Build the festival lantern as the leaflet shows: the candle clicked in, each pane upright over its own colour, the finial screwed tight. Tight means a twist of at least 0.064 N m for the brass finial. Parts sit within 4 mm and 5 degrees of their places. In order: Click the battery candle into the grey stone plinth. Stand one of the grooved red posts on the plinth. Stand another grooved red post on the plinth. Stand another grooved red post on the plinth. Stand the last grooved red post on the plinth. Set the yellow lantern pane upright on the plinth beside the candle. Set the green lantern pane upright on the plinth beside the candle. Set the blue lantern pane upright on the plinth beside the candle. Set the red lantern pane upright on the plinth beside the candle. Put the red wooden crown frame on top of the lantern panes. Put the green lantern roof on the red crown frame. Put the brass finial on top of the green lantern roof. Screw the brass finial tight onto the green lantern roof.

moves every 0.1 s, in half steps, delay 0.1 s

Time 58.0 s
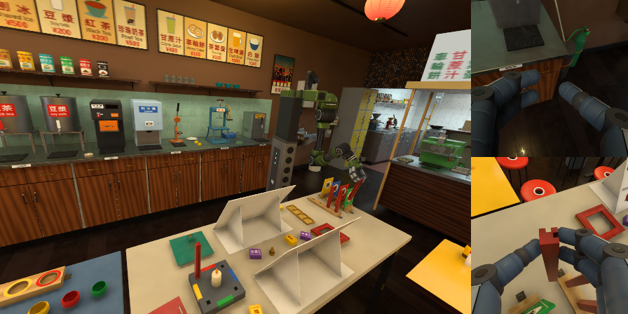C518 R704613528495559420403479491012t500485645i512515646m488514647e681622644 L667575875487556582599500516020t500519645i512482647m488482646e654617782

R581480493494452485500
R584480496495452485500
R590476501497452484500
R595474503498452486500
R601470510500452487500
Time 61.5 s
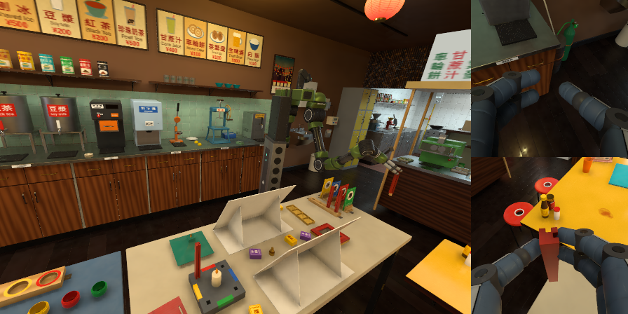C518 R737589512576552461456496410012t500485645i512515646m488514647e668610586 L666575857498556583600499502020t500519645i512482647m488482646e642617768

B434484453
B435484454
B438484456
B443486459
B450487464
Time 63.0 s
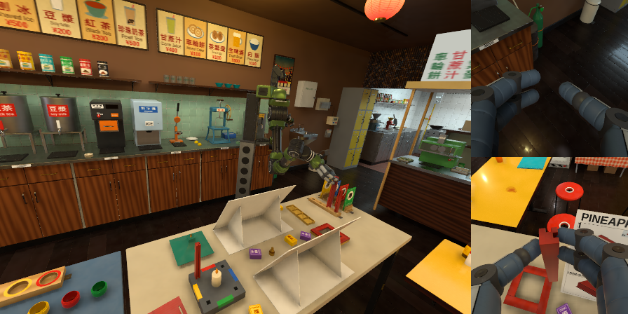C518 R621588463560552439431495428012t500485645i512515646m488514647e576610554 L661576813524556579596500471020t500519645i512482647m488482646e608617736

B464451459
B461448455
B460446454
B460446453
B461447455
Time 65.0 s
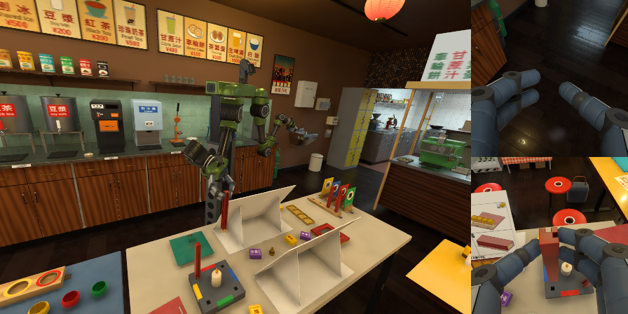C518 R498589414537552423411496454012t500485645i512515646m488514647e482610515 L649575732549556567581500442020t500519645i512482647m488482646e574617675

R501516502
R499538498
R499572496
R500596494
R502616493
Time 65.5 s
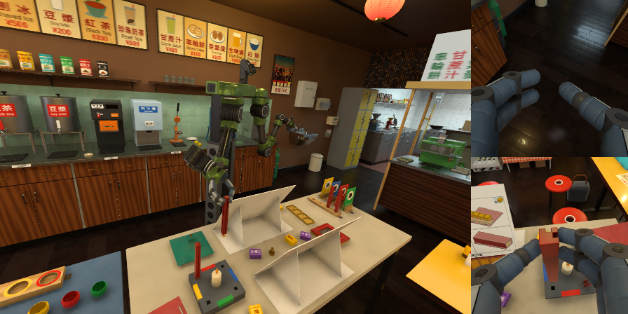C518 R498596413537552423411496454012t500485645i512515646m488514647e483611517 L649575732549556567581500442020t500519645i512482647m488482646e574617675

R503624495
R501624498
R500616500
R499594502
R499570502
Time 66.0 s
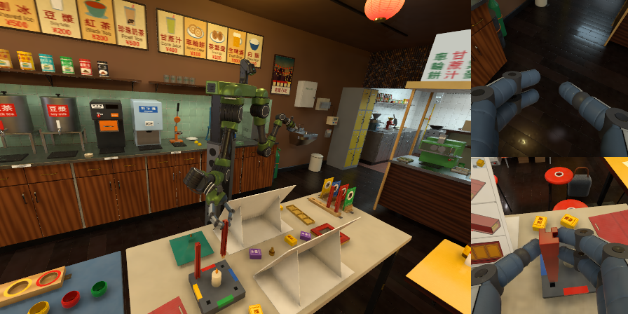C518 R499621412537552423411496454012t500485645i512515646m488514647e486615525 L649575732549556567581500442020t500519645i512482647m488482646e574617675

R498540501500500500500
R498518501
hold
R499500502
hold
hold
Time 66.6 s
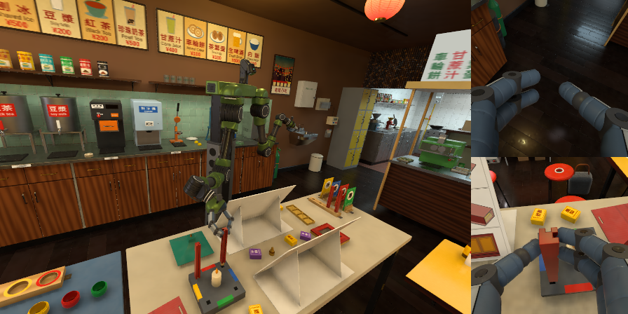C518 R499628412537552423411496454012t500485645i512515646m488514647e487616527 L649575732549556567581500442020t500519645i512482647m488482646e574617675

R499500504500496500500
R502502506500494500500
R499506504500494500500
R499510502
R499514502
R499516502
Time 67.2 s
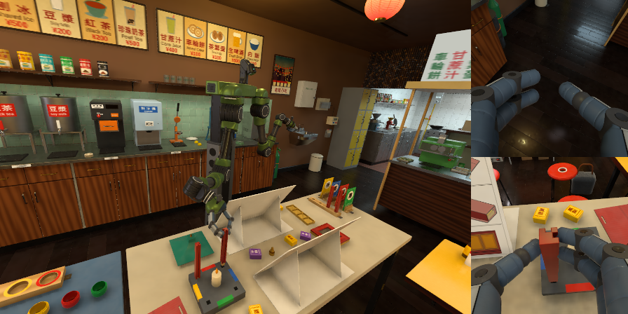C518 R499629413539552424413496451012t500485645i512515646m488514647e487616527 L649575732549556567581500442020t500519645i512482647m488482646e574617675

R501518502
R498522501
R498522499501500498500
R495520497503500497500
R495512497
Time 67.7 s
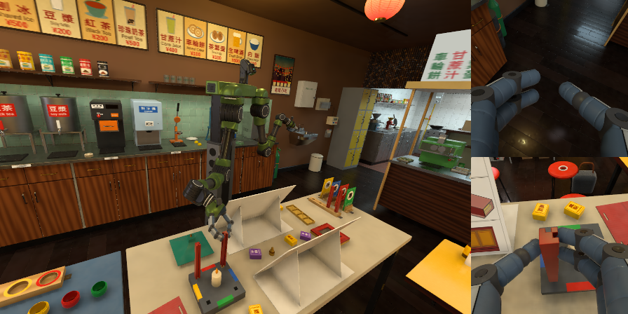C518 R499634413540552424413496451012t500485645i512515646m488514647e487616527 L649575732549556567581500442020t500519645i512482647m488482646e574617675

hold
hold
hold
Rt500508497i500494498m500492497
R498502501500498500500t500500499i500499500m500499500
Rt500498500i500501500m500501500
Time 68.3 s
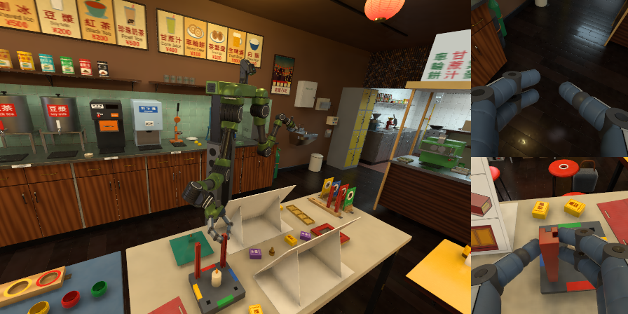C518 R499635412540552425413497451013t500485645i512515646m488515647e486616527 L649575732549556567581500442020t500519645i512482647m488482646e574617675

Rt500498500i500503500m500503500
Rt500497500i500504500m500504500
R499496502t500492500i500508500m500509500
R499478502
R499454502
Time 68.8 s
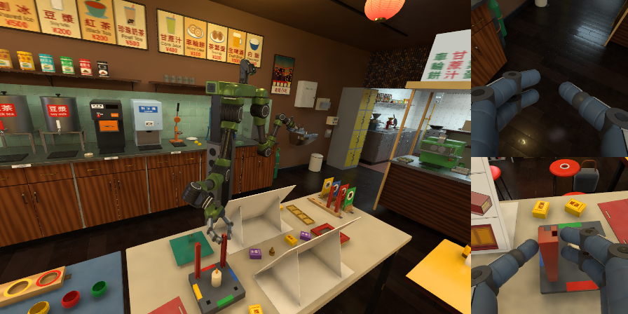C518 R499635412541552425413497451026t500478645i512521646m488521647e486616526 L649575732549556567581500442020t500519645i512482647m488482646e574617675

R501420502i500502501
R502396501t500498501i500502501m500502500
R518394503499494498500
R535408506501488498500i500501500
R564430512501480498500t500499500
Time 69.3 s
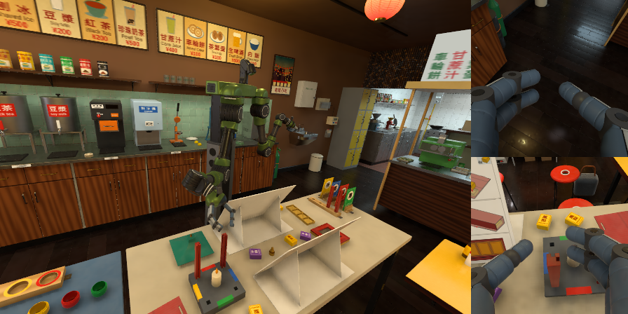C518 R500618412542552426414498449035t500473646i512525647m488526647e486615524 L649575732549556567581500442020t500519645i512482647m488482646e574617675

R591448519501474498500
R614462525501468496500
R626472532501466496500
R632480538500466494500
R634488544501468496500
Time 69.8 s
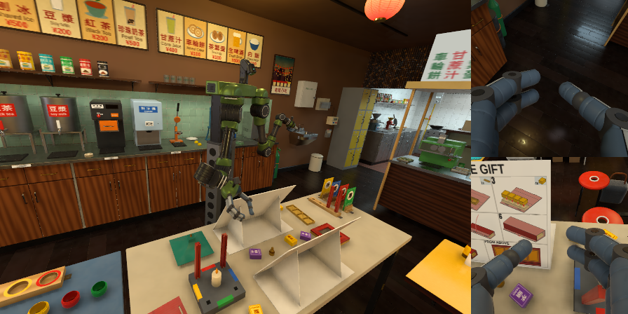C518 R521609417557552436425500434036t500473646i512526647m488526647e489613519 L649575732549556567581500442020t500519645i512482647m488482646e574617675

R633494548499468496500
R632496553499468496500
R631498555499468496500
R630498560501470496500
R629500562501470498500
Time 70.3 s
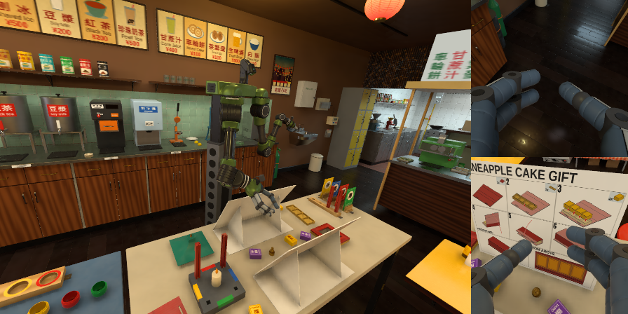C518 R549608428571550450442501419036t500473646i512526647m488526647e497614520 L649575732549556567581500442020t500519645i512482647m488482646e574617675

R626500567501470498500
R623500572499470498500
R622500575499470498500
R619500578500470500500
R617500580500468500500
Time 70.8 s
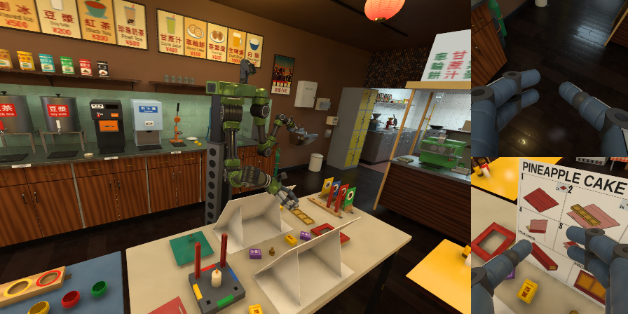C518 R576608442580550466460502408036t500473646i512526647m488526647e505614522 L649575732549556567581500442020t500519645i512482647m488482646e574617675

R615500585501468502500
R613500588501470502500
R612500590501470502500
R609500593500470500500
R607500596500470500500
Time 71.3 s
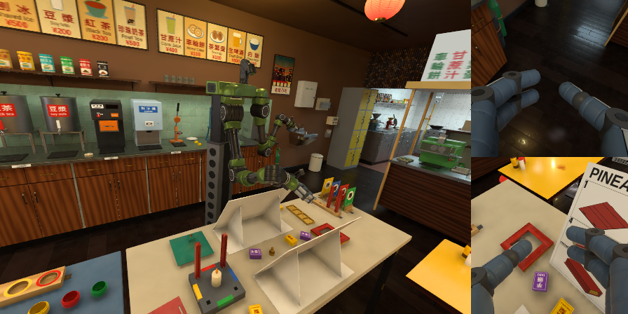C518 R600608460585551485481502402036t500473646i512526647m488526647e513613523 L649575732549556567581500442020t500519645i512482647m488482646e574617675

R604500597498472501500
R602500599499472502500
R600500600499472502500
R599500604500472500500
R598504605500472500500
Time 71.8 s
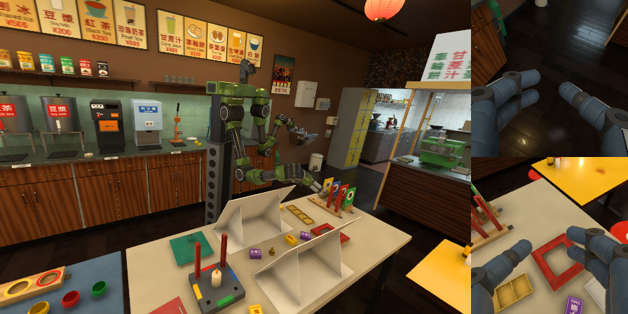C518 R622609481585552501501501400036t500473646i512526647m488526647e523611525 L649575732549556567581500442020t500519645i512482647m488482646e574617675

R594504608500474500500
R592506608498474501500
R590508609498474501500
R591510611498474499500
R587514612499474498500
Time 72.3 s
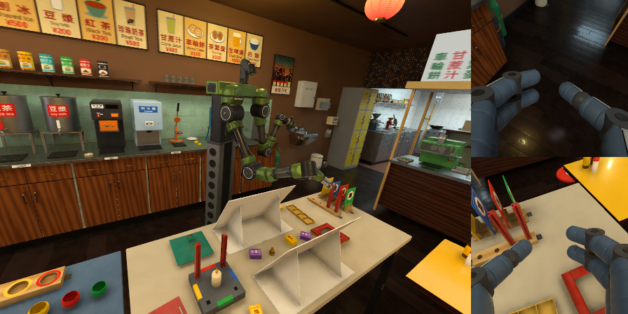C518 R642610504583553517520500402036t500473646i512526647m488526647e534608528 L649575732549556567581500442020t500519645i512482647m488482646e574617675

R585518613499474498500
R581526614499474498500
R579530612499476498500
R574538610501476496500
R565544602501476496500
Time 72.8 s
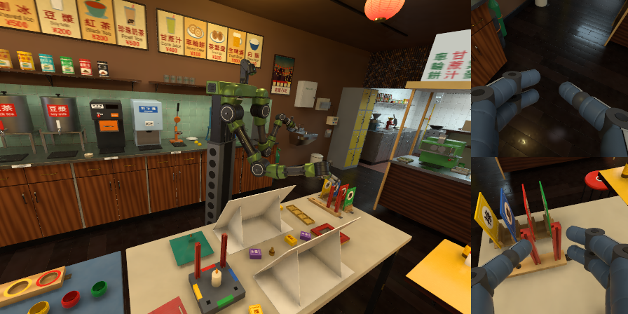C518 R660616528579552532538499407036t500473646i512526647m488526647e546603532 L649575733549556567581500442020t500519645i512482647m488482646e574617675

R548546580501480496500
R530544554
R514530527499494498500
hold
hold
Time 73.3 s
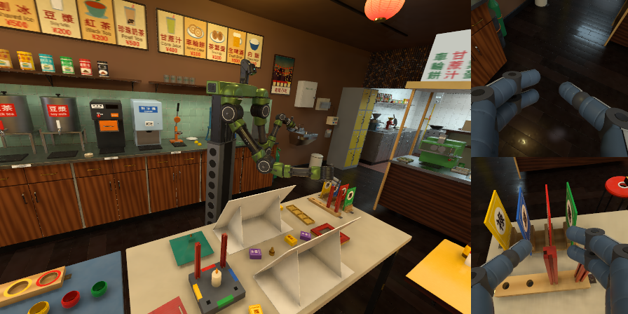C518 R669624542576550541548498412036t500473646i512526647m488526647e554599536 L649576733549556567581500442020t500519645i512482647m488482646e574617675

hold
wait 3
R495498497
R494498495
hold
hold
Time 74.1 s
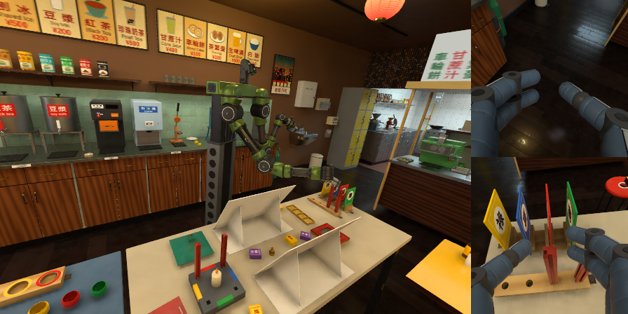C518 R669624542576550541548498412036t500473646i512526647m488526647e554599536 L649576733549556567581500442020t500519645i512482647m488482646e574617675

hold
R498512501
R499528502
R504546505
R506556507t500505500i500496500m500495500
R506554507t500506500i500495500m500494500
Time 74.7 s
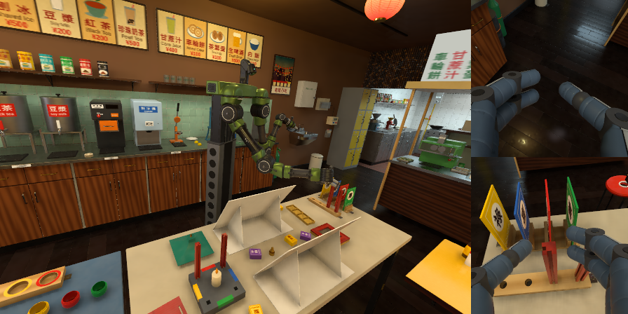C518 R669628542576550541548498412036t500473646i512526647m488526647e555598536 L649576733549556567581500442020t500519645i512482647m488482646e574617675

R504546505t500506500i500495500m500494500
R501528502t500506500i500495500m500494500
Rt500506500i500495500m500494500
Rt500506500i500495500m500494500
Rt500506500i500495500m500494500
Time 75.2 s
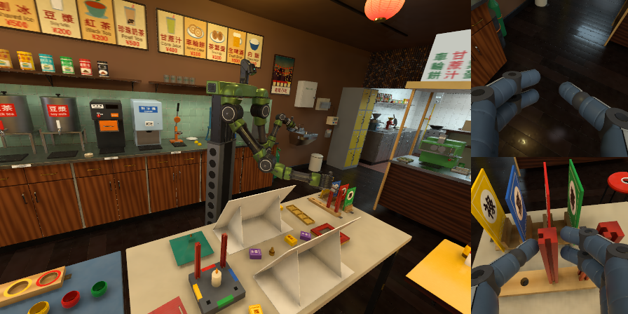C518 R671637543576550541548498412020t500481646i512519647m488518647e556597536 L649576733549556567581500442020t500519645i512482647m488482646e574617675

Rt500501500i500495500m500498500
Rt500502499i500499500m500497499
Rt500509496i500495498m500493497
Rt500516493i500491496m500488495
Rt500519492i500487495m500485494
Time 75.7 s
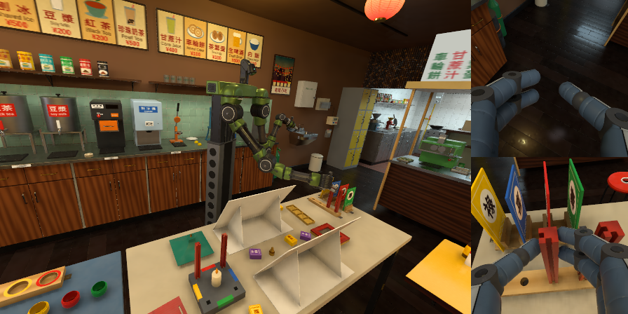C518 R671637543576550541548498412014t500485645i512515647m488515647e556597536 L649576733549556567581500442020t500519645i512482647m488482646e574617675

Ri500487495
R496488499t500517493
R496474499t500516493
R498458499
R498446501
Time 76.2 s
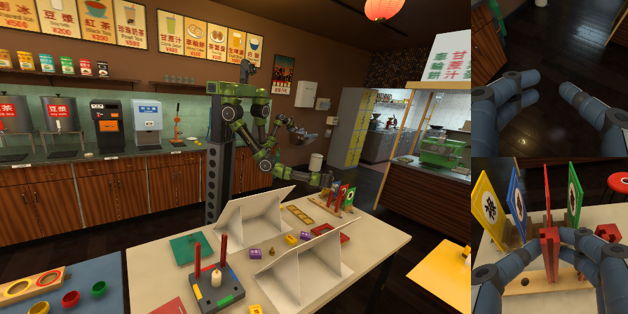C518 R671635543576550541548498412012t500486645i512515647m488515647e556597536 L649576733549556567581500442020t500519645i512482647m488482646e574617675

R498446501
R496454501
R496470499
hold
R498492499
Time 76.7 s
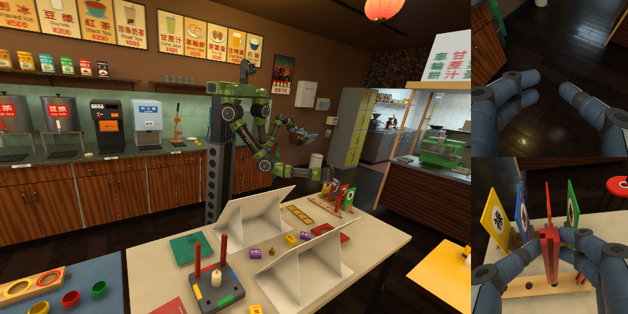C518 R671626543576550540548498412012t500486645i512515647m488515647e556598536 L649576733549556567581500442020t500519645i512482647m488482646e574617675

hold
hold
hold
R489484491500504500500
R476468476500508500500
R454454451500516500500
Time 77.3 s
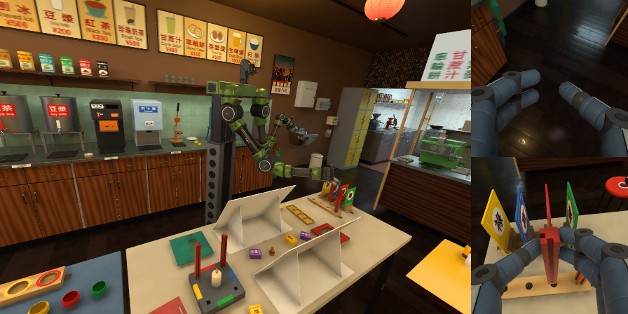C518 R670625542577550540547498412012t500486645i512515647m488515647e555598536 L649576733549556567581500442020t500519645i512482647m488482646e574617675

R434450426500522500500
R417452408500526500500
R408456400499528498500
R405464397500528500500
R402468395500528500500
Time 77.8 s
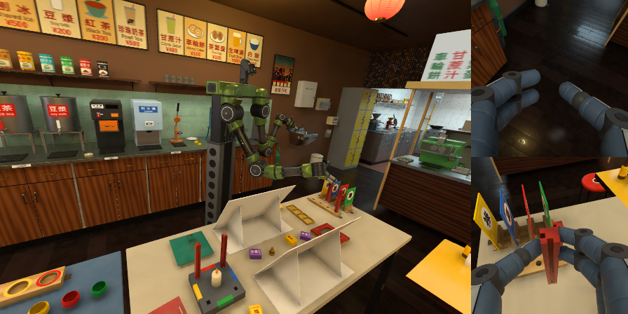C518 R656615525582550526532498405012t500486645i512515647m488515647e543606535 L649575733549556567581500442020t500519645i512482647m488482646e574617675

R402474393500526500500
R400478394499526498500
R400482394499526498500
R398484394500526500500
R398488394500526500500
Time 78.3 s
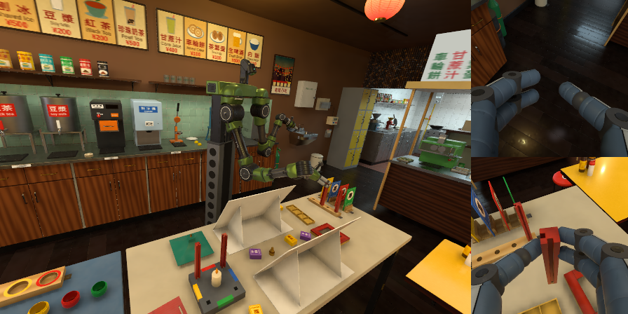C518 R636611503586550510513498401012t500486645i512515647m488515647e530612532 L649575732549556567581500442020t500519645i512482647m488482646e574617675

R397488397498526501500
R397492397498526501500
R397492399498526499500
R395494399499526498500
R393496400499526498500
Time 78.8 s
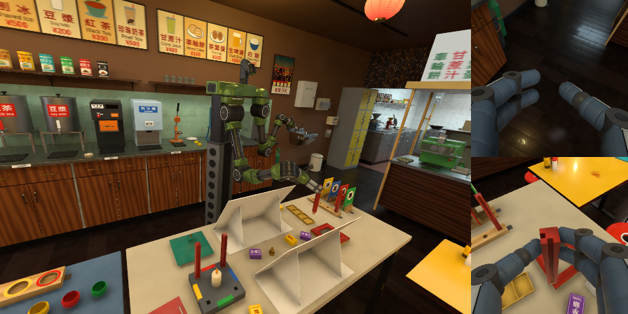C518 R615609481586550494494497400012t500486645i512515647m488515647e520614530 L649575732549556567581500442020t500519645i512482647m488482646e574617675

R393496400500528500500i500486494m500484493
R393498400500528500500
R392498402498526501500
R392498402498526501500
R392498402498526501500
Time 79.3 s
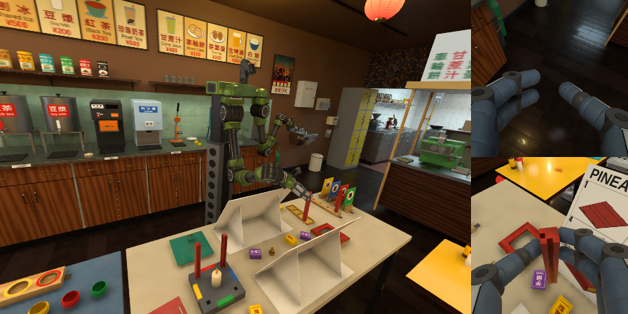C518 R594608459584549477476497403012t500486645i512515646m488515647e511615527 L649575732549556567581500442020t500519645i512482647m488482646e574617675

R390498403500526500500
R391498405500526500500
R389498406498526501500
R389500406498526501500
R387500408498526501500
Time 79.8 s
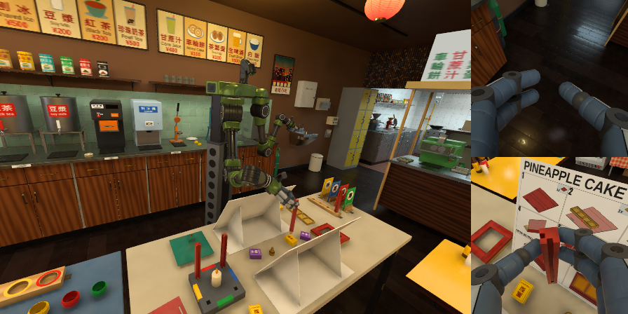C518 R571608439578549462459496409012t500486645i512515646m488515647e505614522 L649575732549556567581500442020t500519645i512482647m488482646e574617675

R387498408498526501500
R386498411498526501500
R386500411498526501500
R386500411498526501500
R386500411498524501500
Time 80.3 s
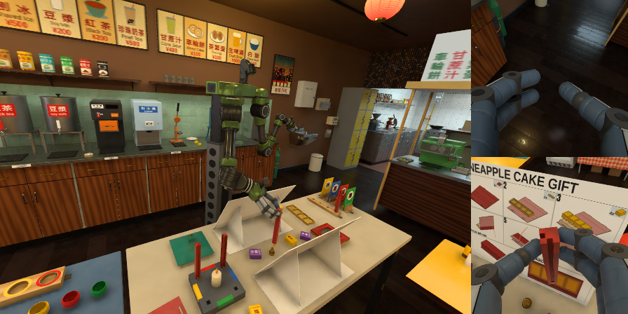C518 R548608419570549448443496418012t500486645i512515646m488515647e498611515 L649575732549556567581500442020t500519645i512482647m488482646e574617675

R386502411499524502500
R386504411499526502500
R386506411498526501500
R387510412500528500500
R387514412500528500500
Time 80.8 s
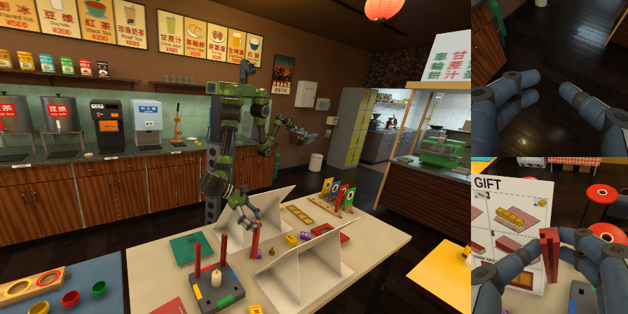C518 R525610399560549437430495429012t500486645i512515646m488515647e490605505 L649575732549556567581500442020t500519645i512482647m488482646e574617675

R387520414500530500500
R386524417498530501500
R388532425500530500500t500515494m500485494
R391538434501530502500
R406548449502528501500
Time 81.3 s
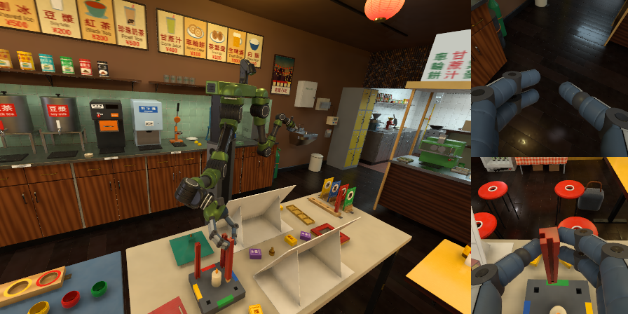C518 R501615381546549426417495445012t500486645i512515646m488515647e482597497 L649575732549556567581500442020t500519645i512482647m488482646e574617675

R427556465502522501500
R453560481502516501500
R475556493
R489538499
hold
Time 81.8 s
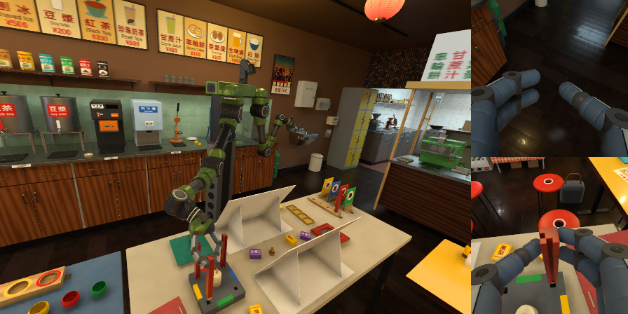C518 R489627374536550421410495456012t500486645i512515646m488515647e477592493 L649575732549556567581500442020t500519645i512482647m488482646e574617675

R499504502
hold
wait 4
R500496506
hold
hold
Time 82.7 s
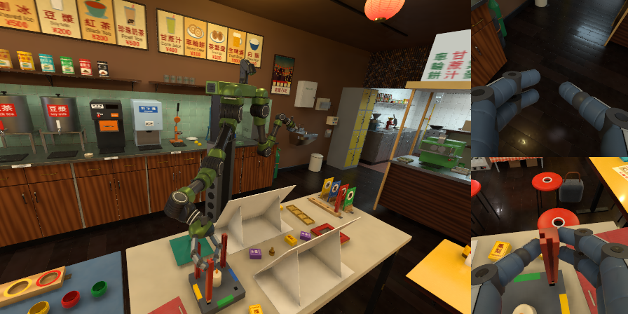C518 R489628374536550421410495456012t500486645i512515646m488515647e477592493 L649575732549556567581500442020t500519645i512482647m488482646e574617675

hold
hold
R499498504500498500500
R499500504500496500500
R499504504
R499506502
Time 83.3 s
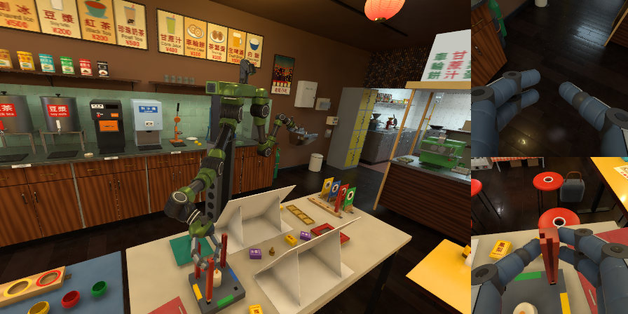C518 R489628375537550422411495455012t500486645i512515646m488515647e477592493 L649575732549556567581500442020t500519645i512482647m488482646e574617675

R499510502500498500500
R499512502
R499516502
R499520504
R499520502
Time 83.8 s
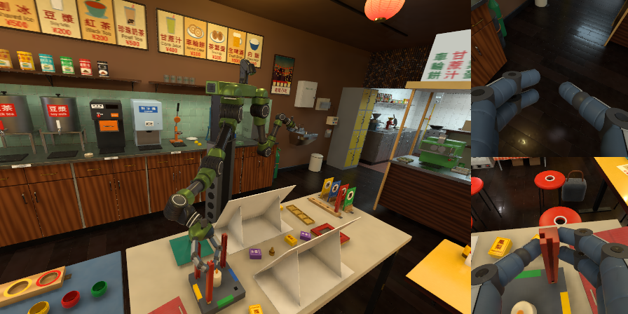C518 R489632375538550422411495454012t500486645i512515646m488515647e477591492 L649575732549556567581500442020t500519645i512482647m488482646e574617675

R496518501501500498500
hold
R496504501
hold
hold
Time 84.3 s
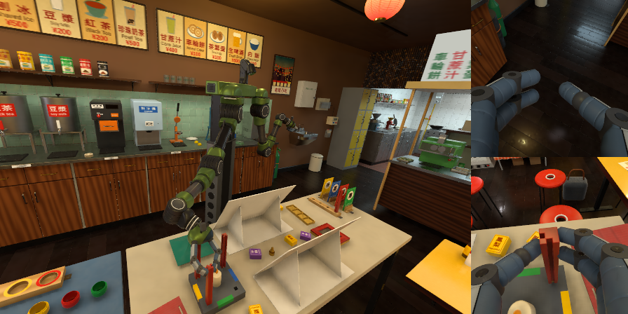C518 R489635374538550423411496454012t500486645i512515646m488515647e476589491 L649575732549556567581500442020t500519645i512482647m488482646e574617675

hold
Rt500508497i500493497m500492497
Rt500501500i500499500m500499500
Rt500499500i500501500m500501500
Rt500497500i500503500m500503500
Rt500497500i500504500m500504500
R501494502t500492500i500508500m500508500
R499478502t500492500
R501454502
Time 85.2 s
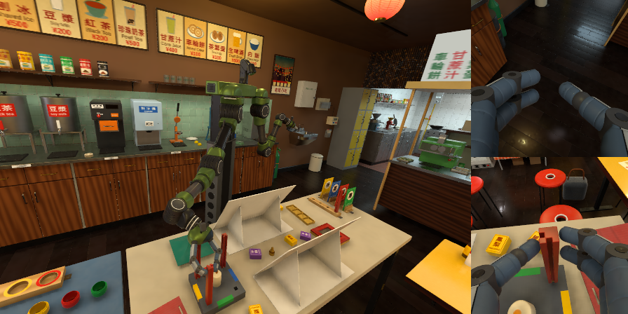C518 R489635375538551423411497454022t500480646i512520647m488520647e476589491 L649575732549556567581500442020t500519645i512482647m488482646e574617675

R504426505
R512408511t500498500i500502500m500502499
R528412523
R548430536
R575450555m500501500
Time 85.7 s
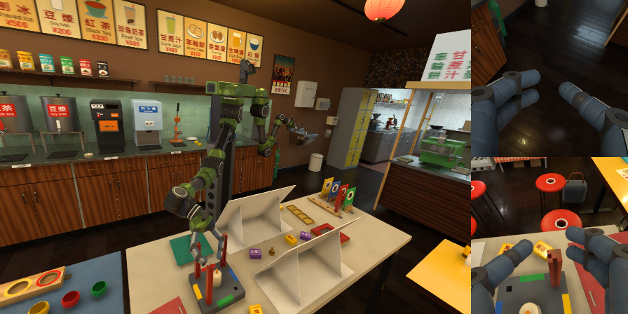C518 R491621376538551423411496454034t500474646i512525647m488525647e478593494 L649575732549556567581500442020t500519645i512482647m488482646e574617675

R597460567
R609468579500498500500
R614472583
R615478587501500502500
R615482587
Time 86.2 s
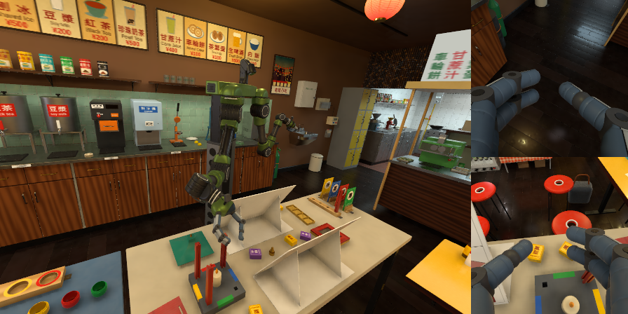C518 R509613389538551423411496454035t500473646i512526647m488526646e487605506 L649575732549556567581500442020t500519645i512482647m488482646e574617675

R615486587
R615488587
R615490587
R613490588
R614492589502500499500
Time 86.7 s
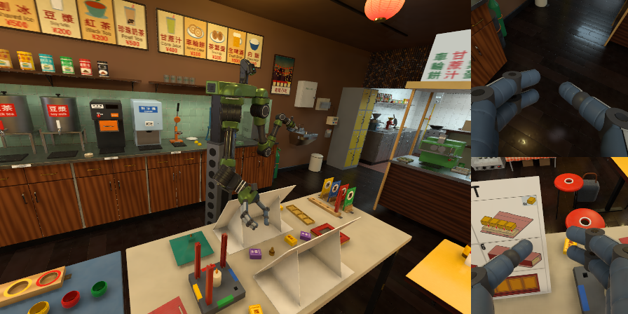C518 R534610407537552423411495454035t500473646i512526647m488526646e497614521 L649575732549556567581500442020t500519645i512482647m488482646e574617675

R614494589
R614494589
R612496590500498500500
R610496591
R611496593
